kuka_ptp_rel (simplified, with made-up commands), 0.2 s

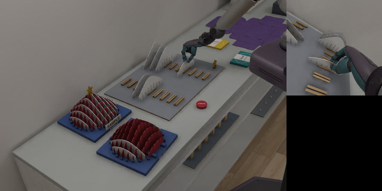R joints 27 82 34 80 -37 -10 -10, 665 61 74, 10 20 -98, 92 34 16, 3, tips 15 37 125, 24 55 126, 6 55 125, -10 40 66, -21 39 59. Torso joints 868. Base. Camera -657 1034 997, 73 -38 -57, -51 -86 -7

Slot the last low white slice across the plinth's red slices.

GRIP(0.0)
SET_thumb({thumb_x 0.1, thumb_y 1.3, thumb_z 0.0})
SET_index({index_x 0.1, index_y -1.6, index_z 0.1})
SET_middle({middle_x 0.0, middle_y -2.3, middle_z 0.1})
